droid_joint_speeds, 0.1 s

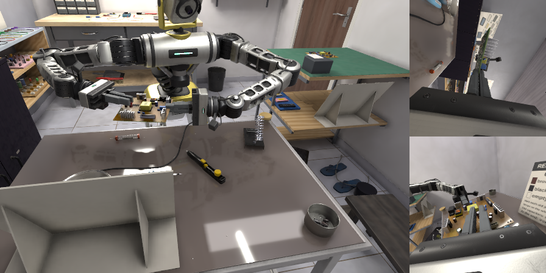R joints 110 113 -116 134 -19 35 -83, 347 -240 932, 55 83 -8, 83 -55 0, 8. L joints 82 29 -98 101 8 32 -20, 367 -119 900, -24 -97 0, 0 0 100, 1. Torso joints 241. Base. Camera 1014 -243 1242, -77 29 -57, 34 94 3

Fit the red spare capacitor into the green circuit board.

[0.02, -0.01, -0.11, -0.02, 0.03, -0.01, -0.11, 1.00, 0.00, 0.00, 0.00, 0.00, 0.00, 0.00, 0.00, 1.00, 0.000, 0.000, 0.000, 0.00]
